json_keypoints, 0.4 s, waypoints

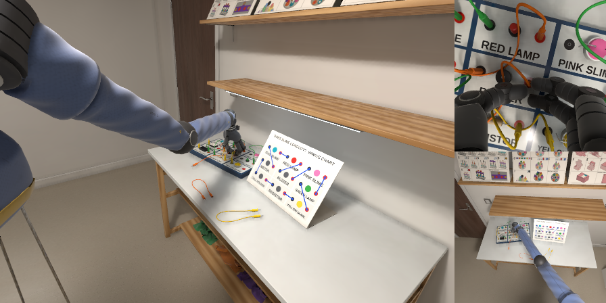R 994 -728 53, 21 -17 -96, -64 -77 -1, 1, tips 0 -15 159, 15 10 156, -15 7 158. Base. Camera -337 -566 691, 90 -8 -42, -8 -100 1
{"arm": {"points": [969.7, -708.4, 168.6, 1001.0, -720.4, 52.9, 987.8, -736.2, 52.8], "thumb": [0.0, -14.7, 158.9], "index": [15.2, 10.0, 156.2], "middle": [-15.2, 6.6, 158.3]}, "base": [0.0, 0.0, 0.000]}

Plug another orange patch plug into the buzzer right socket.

{"arm": {"points": [970.4, -709.5, 165.6, 1001.7, -721.5, 49.8, 987.7, -738.1, 49.8], "thumb": [0.0, -16.7, 159.0], "index": [15.2, 11.0, 156.2], "middle": [-15.2, 8.6, 158.4]}, "base": [0.1, 0.0, 0.000]}
